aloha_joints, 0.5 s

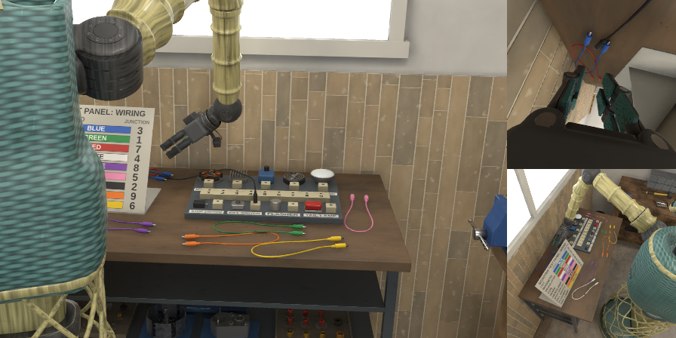R joints 118 30 -8 97 73 -49 21, 752 -373 112, 38 69 -62, -89 46 -4, 32. Torso joints 845. Base. Camera -1227 -275 775, 92 -16 -35, -17 -99 2
[2.057, 0.519, -0.136, 1.688, 1.269, -0.847, 0.360, 0.28, 0.845, 0.000, 0.000, 0.000]

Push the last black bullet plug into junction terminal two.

[1.933, 0.572, -0.063, 1.614, 1.306, -0.889, 0.342, 0.28, 0.844, 0.000, 0.000, -0.001]
